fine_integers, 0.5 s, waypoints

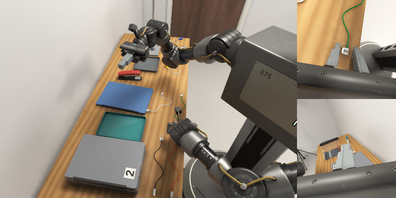R 430 -440 354, 89 45 -7, 45 -89 -4, 0. L 255 -259 16, -46 -46 -76, -71 71 0, 29. Camera 696 115 794, -40 -57 -72, -82 58 0
42988,-43979,35395,-20280,-4501,-18739,0,25466,-25876,1560,9486,-22826,3462,2867

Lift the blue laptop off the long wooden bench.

43045,-44004,35385,-20264,-4514,-18736,0,25429,-25852,1302,9523,-22845,3445,0
